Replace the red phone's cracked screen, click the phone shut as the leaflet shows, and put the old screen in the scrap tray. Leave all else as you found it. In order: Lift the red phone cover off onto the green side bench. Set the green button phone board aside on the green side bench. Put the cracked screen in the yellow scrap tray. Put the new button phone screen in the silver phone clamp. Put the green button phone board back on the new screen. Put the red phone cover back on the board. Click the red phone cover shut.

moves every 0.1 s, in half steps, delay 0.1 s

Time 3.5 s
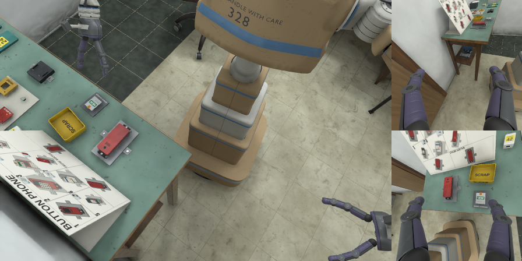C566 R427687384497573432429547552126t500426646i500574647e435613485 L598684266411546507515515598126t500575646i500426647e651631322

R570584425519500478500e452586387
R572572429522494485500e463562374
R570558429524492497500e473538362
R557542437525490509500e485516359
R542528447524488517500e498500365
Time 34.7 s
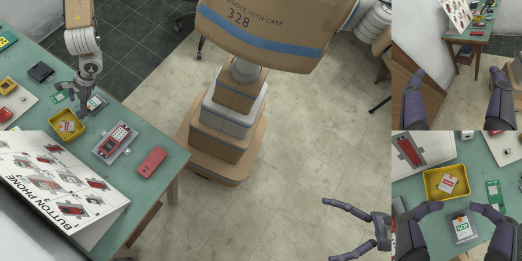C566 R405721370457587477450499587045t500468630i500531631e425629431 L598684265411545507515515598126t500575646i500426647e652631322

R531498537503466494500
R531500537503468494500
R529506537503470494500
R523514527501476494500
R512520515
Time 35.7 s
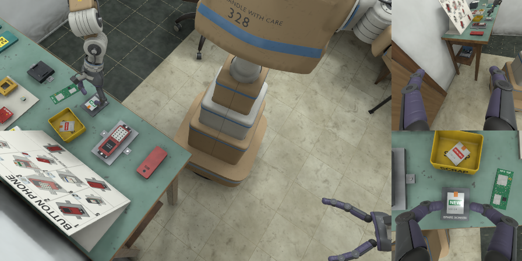C566 R414726380472590468424500565045t500468630i500531631e424630448 L598684265411545507515515598126t500575646i500426647e652631322

hold
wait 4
R502498500
hold
hold
hold
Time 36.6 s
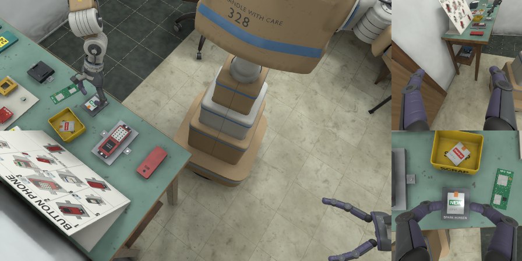C566 R414726380472590468424500565045t500468630i500531631e424630448 L598684265411545507515515598126t500575646i500426647e652631322

R502506502
R504516500
R504526500
R502528500
R500524502
R500514502
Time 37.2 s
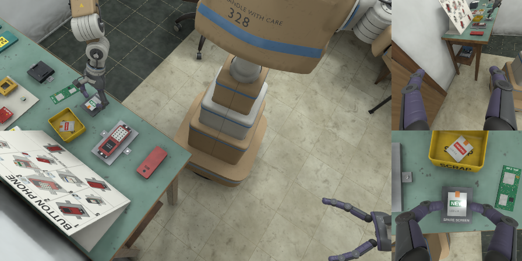C566 R415731379472591468424500565045t500468630i500531631e424632445 L598684265411545507515515598126t500575646i500426647e652631322

R502506502500498498500
hold
R500498502500500500500
hold
hold
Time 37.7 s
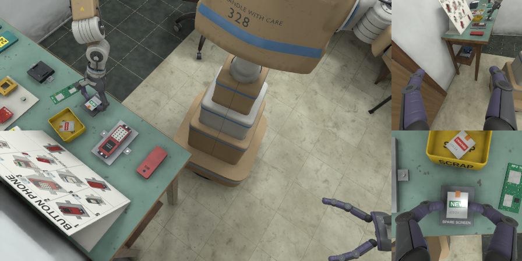C566 R415733379473591468423500564045t500468630i500531631e424633444 L598684265411545507515515598126t500575646i500426647e652631322

hold
Rt500510500i500488500
hold
Rt500509500i500492500
Rt500502498i500498498
Rt500504497i500493496
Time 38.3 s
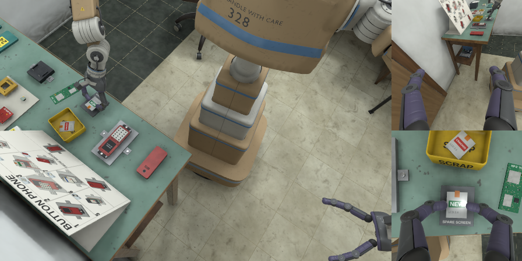C566 R415733379473591468424500564033t500475631i500525632e424633444 L598684265411545507515515598126t500575646i500426647e652631322

Rt500506496i500490494
R500494502
R500486502t500507497i500489495
R500472502
R502456500
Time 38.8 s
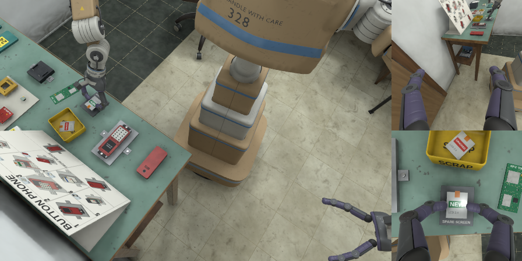C566 R415732379473591468424500564033t500475630i500525631e424633445 L598684265411545507515515598126t500575646i500426647e652631322

R512448482
R525450455500498500500
R536464429500496500500e505484425
R541482419500496500500
R542494414502496500500
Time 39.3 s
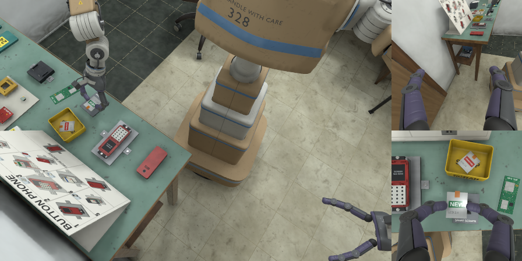C566 R419722371474591467423501563033t500475630i500525631e424629439 L598684266411545507515515598126t500575646i500426647e652631322

R546498412502494500500
R546496412500494500500
R546496412498496500500
R543502418498496500500
R536510429
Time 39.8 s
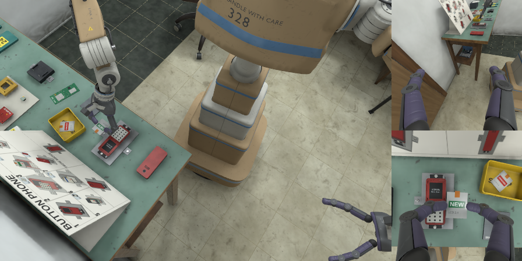C566 R430721348475591466420500560033t500475630i500525631e431630415 L598684265411545507515515598126t500575646i500426647e652631322

R524518451500496500500
R513522476
R503518496
R498508502498500500500
hold
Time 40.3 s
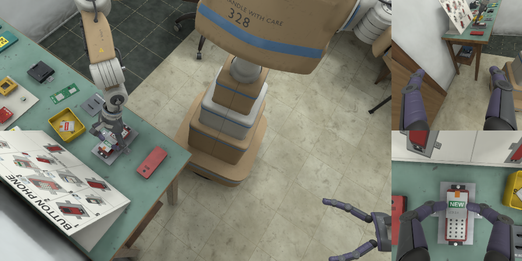C566 R436726336476591466419500558033t500475630i500525631e438633405 L598684265411545507515515598126t500575646i500426647e652631323

R498498504
hold
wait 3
R498498504
hold
hold
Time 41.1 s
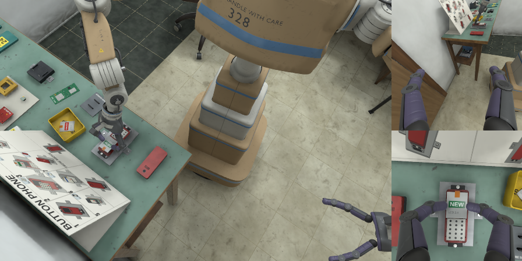C566 R436727336476591466419500558033t500475630i500525631e438634405 L598684265411545507515515598126t500575646i500426647e652631323

hold
R498502504
R498510504
R498514502
R498512502
R500508502
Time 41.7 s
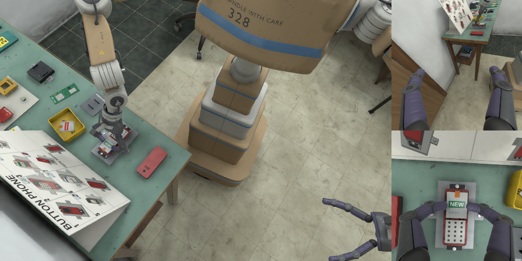C566 R435729336476591466419500558033t500475630i500525631e438635405 L598684265411545507515515598126t500575646i500426647e652631323

R500504502
R500502502
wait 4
Rt500504498i500495498
Rt500500501i500499500
Rt500498500i500502500
Rt500495500i500504500
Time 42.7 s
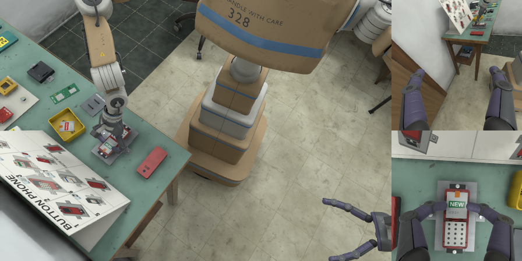C566 R435730336476591466419500558033t500475630i500525631e438636405 L598684265411545507515515598126t500575646i500426647e652631323

Rt500492500i500507500
Rt500492500
Rt500494500i500505500
Rt500499499
R498492504t500501500i500501500
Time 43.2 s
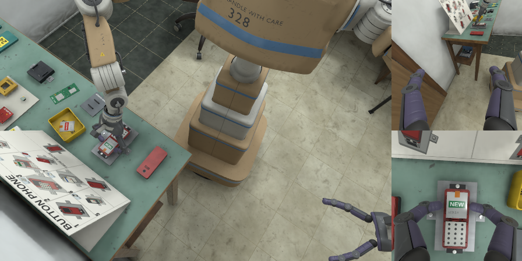C566 R435730336476591466419500558048t500466630i500531630e438636404 L598684265411545507515515598126t500575646i500426647e652631322

R498480504t500502500
R491464511500502500500
R479450527500504500500
R461456545500506500500
R443474563498508500500
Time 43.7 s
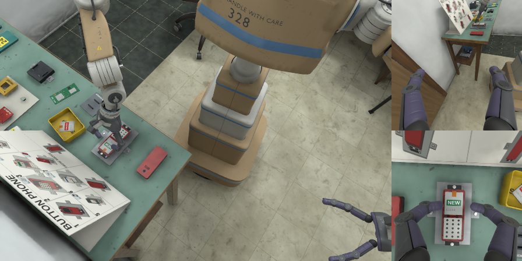C566 R434724338475591466419500559048t500467630i500532630e436632407 L598684265411545507515515598126t500575646i500426647e652631323

R435492576500510500500
R431498579500510500500
R433498577500510500500
R431498577500512500500
R433498579500512502500e483490562
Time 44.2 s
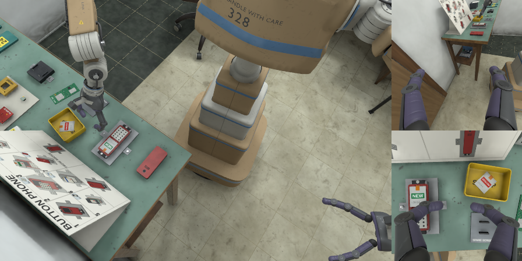C566 R417721356473590467424501565048t500467630i500532630e427629426 L598684265411545507515515598126t500575646i500426647e652631322

R433498579498510502500
R433496577498510500500
R433496577500510500500
R431496577500510502500
R431498579500510502500
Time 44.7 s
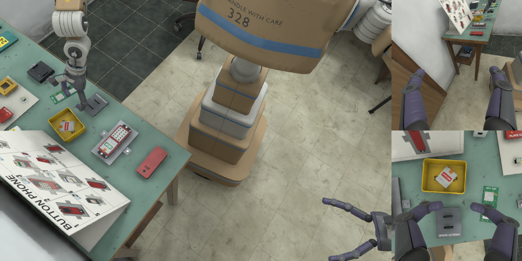C566 R400721376469590470431501572048t500467630i500532630e424628444 L598684265411545507515515598126t500575646i500426647e652631322

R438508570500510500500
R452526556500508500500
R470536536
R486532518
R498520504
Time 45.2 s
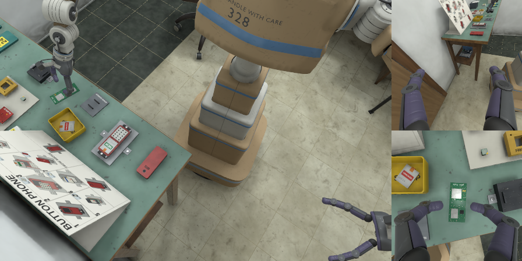C566 R385726392467590472436500577048t500467630i500532630e424630454 L598684266411545507515515598126t500575646i500426647e652631322

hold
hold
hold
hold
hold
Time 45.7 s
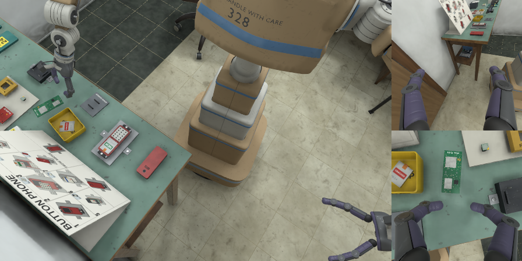C566 R385729392467590472436500577048t500467630i500532630e424631453 L598684265411545507515515598126t500575646i500426647e652631322

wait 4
R502496500
hold
hold
R502498502
hold
R502498500
R495496493498502500500
R486496484
R474498469500502502500
R465498458500502502500
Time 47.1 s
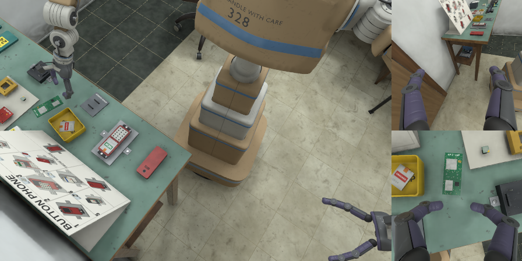C566 R384729390466590472437501578048t500467630i500532630e424631451 L598684266411545507515515598126t500575646i500426647e652631322

R462496452498502502500
R462496454498502502500
R469496463498502502500
R479496476
R491496489
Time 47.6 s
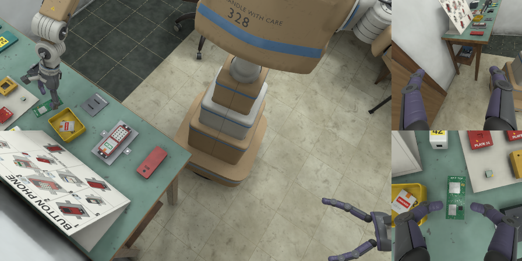C566 R374729379465589472438500579048t500467630i500532630e425634437 L598684265411546507515515598126t500575646i500426647e652631322

hold
hold
hold
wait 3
R500506502
R498518502
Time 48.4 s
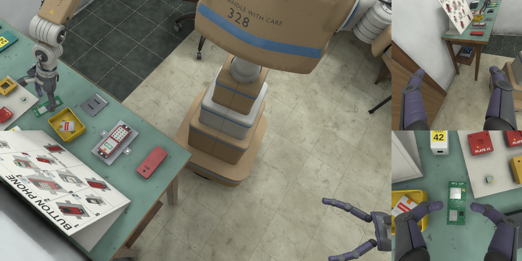C566 R373729377464589472438500579048t500467630i500532630e425635434 L598684265411545507515515598126t500575646i500426647e652631322

R500526502
R500526502
R502522504
R502516502
hold
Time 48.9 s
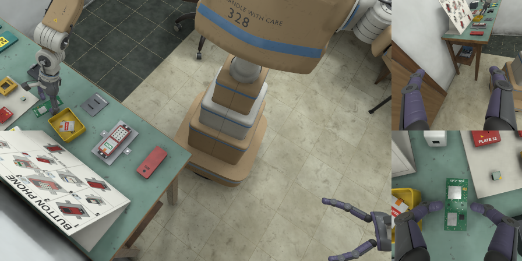C566 R372736377464589472438500579048t500467630i500532630e427639432 L598684265411546507515515598126t500575646i500426647e652631322

hold
R502498502
Ri500499501
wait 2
Rt500511500i500488500
R502498502500500500500
Rt500507500i500488500
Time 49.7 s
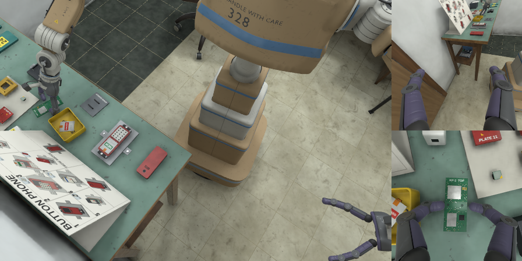C566 R372737377464589472438500579038t500473630i500528631e427640431 L598684265411545507515515598126t500575646i500426647e652631322

Rt500500499i500497499
Rt500504497i500491496
Rt500508495i500487493
R502494502t500510495i500485493
R502486502
R502468502t500509496i500486494
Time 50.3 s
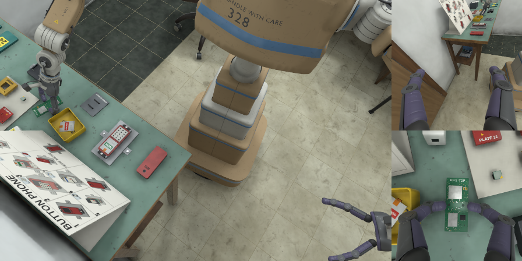C566 R372737377464589472438500579037t500473630i500527631e427640431 L598684265411545507515515598126t500575646i500426647e652631322

R502444502t500506498i500491497
R517432494500498500500t500505498i500492497
R544432481500494500500
R569452468500492500500t500506497i500490496e497464504
R588474457500490500500t500507497i500489495
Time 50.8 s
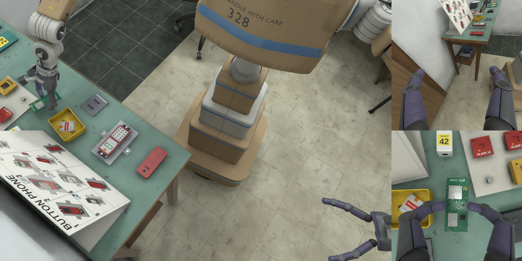C566 R376724375464589471437500578037t500473630i500527631e424632437 L598684265411545507515515598126t500575646i500426647e652631322

R595492452502490500500t500506497i500490496
R599498450502488500500t500505498i500492497
R597500452500488500500
R597500454500488498500
R595498454500488498500
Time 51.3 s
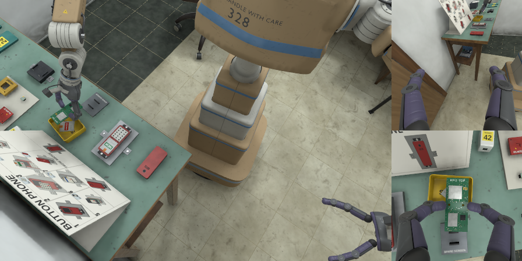C566 R400721363467589468430499571037t500473630i500527631e425629432 L598684265411545507515515598126t500575646i500426647e652631322

R599496452500488498500
R599498452500488500500
R597498452500488500500
R595498452500488500500
R590500457500490500500e536504431
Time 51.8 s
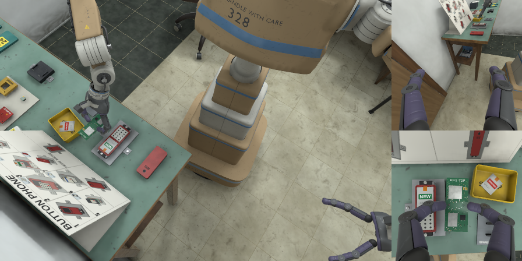C566 R425722350471589465423500563037t500473630i500527631e429630419 L598684265411545507515515598126t500575646i500426647e652631322

R569506468500492500500e530504446
R540514481
R514518496
hold
hold
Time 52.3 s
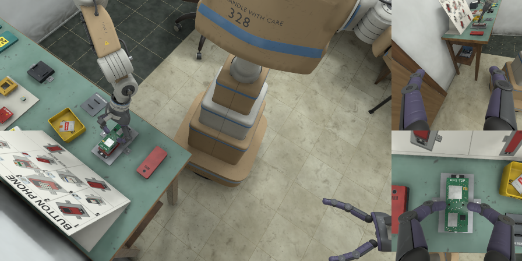C566 R440724342473589464419499559037t500473630i500527631e435632408 L598684265411545507515515598126t500575646i500426647e652631322

hold
hold
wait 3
R497498504
hold
hold
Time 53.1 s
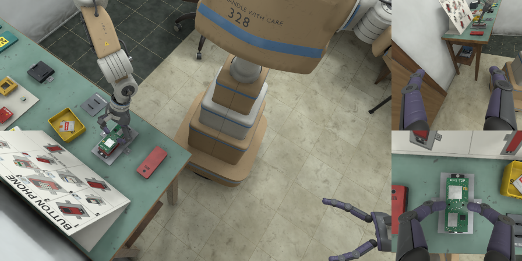C566 R440725342473589463419499559037t500473630i500527631e435632408 L598684265411545507515515598126t500575646i500426647e652631322

hold
R500506502
R500514502
R500518502
R500516500
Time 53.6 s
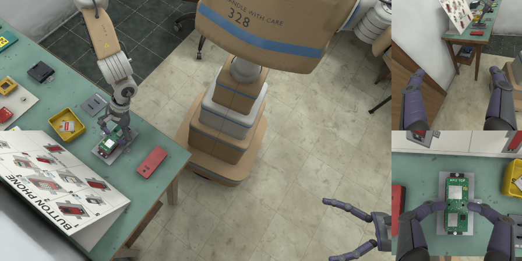C566 R439727342473589464419499559037t500473630i500527631e436633408 L598684265411545507515515598126t500575646i500426647e652631322

R500512502
R500508502
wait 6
Rt500502499i500496498
Rt500501500i500499500
Rt500498500i500502500
Rt500496500i500504500
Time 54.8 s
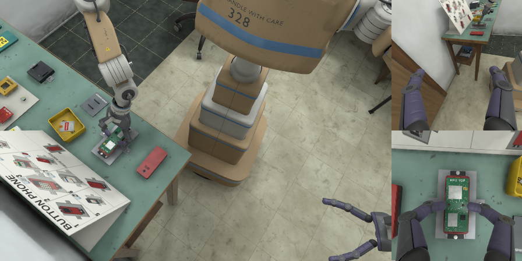C566 R440730342473589463419499559037t500473630i500527631e436635407 L598684265411545507515515598126t500575646i500426647e652631322

hold
hold
hold
hold
R500492504
R500480504
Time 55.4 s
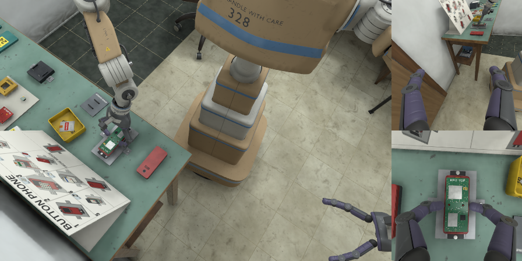C566 R440730342473589463419499559044t500469630i500531631e436635407 L598684265411545507515515598126t500575646i500426647e652631322

R510464497
R529450488
R553456475
R575476467502500498500
R590490459
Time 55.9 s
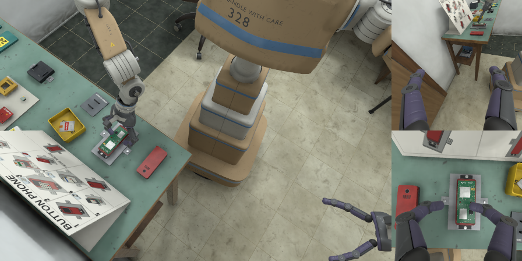C566 R447721338473589463419500559045t500469630i500531631e438631404 L598684265411545507515515598126t500575646i500426647e652631322

R594496457
R592498459502500500500
R584498464
R569498472
R546498480
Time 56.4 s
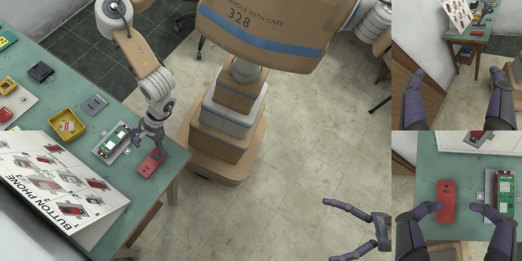C566 R470721327474590465419500559045t500469630i500531631e454633388 L598684265411545507515515598126t500575646i500426647e652631323

R523498491
R508496499500498498500
R500496502
hold
hold
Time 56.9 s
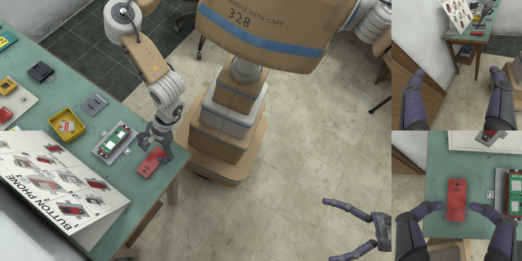C566 R475721325475590465419500558045t500469630i500531631e460633385 L598684265411545507515515598126t500575646i500426647e652631323

Rt500498502i500502502
Rt500490510i500511510
Rt500476516i500526516
Rt500468513i500532513
Rt500472506i500527506
Rt500481500i500519500
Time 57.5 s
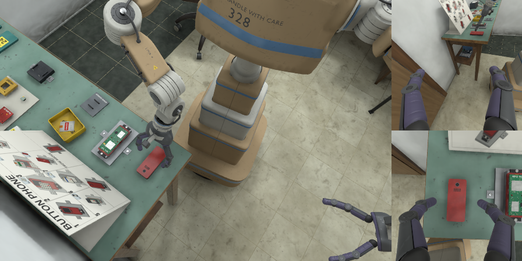C566 R475721325475590464419500558093t500445646i500555646e459633385 L598684265411545507515515598126t500575646i500426647e652631323

Rt500490499
hold
Ri500501500
Rt500512500i500487500
R498500502
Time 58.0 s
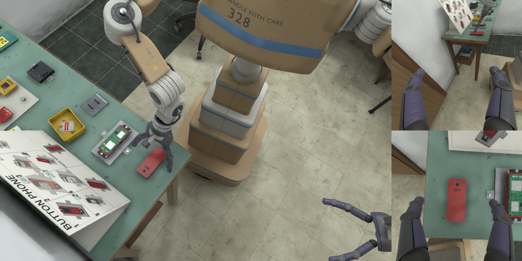C566 R475721325475590464419500558126t500426646i500574646e459633385 L598684265411545507515515598126t500575646i500426647e652631323

R498504502t500511500i500489500
R498508502t500507499i500489499
R498512502t500506500i500488500
R496516502t500505500i500488500
R498518502t500506500i500488500
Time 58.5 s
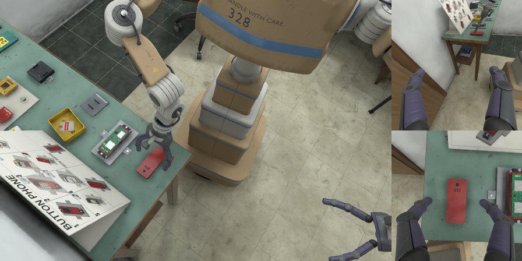C566 R474723324475590465419500558093t500443646i500552646e460634385 L598684265411545507515515598126t500575646i500426647e652631323

R498518502t500507499i500495500
R498518502t500508499i500495500
R500518504t500508500i500497500
R500516504t500497500
R498514502t500502500i500489499
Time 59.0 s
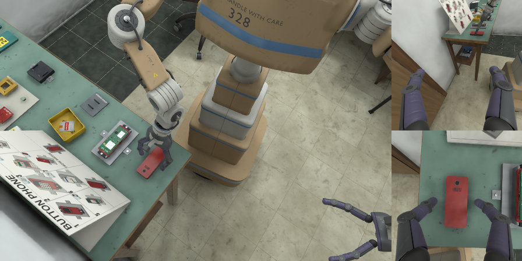C566 R474729324475590465419500558073t500454646i500543646e461638385 L598684265411545507515515598126t500575646i500426647e652631323

R498510502t500503500i500499500
R498508504
R500506504t500501500i500501500
R500504504t500502500i500502500
R498502502
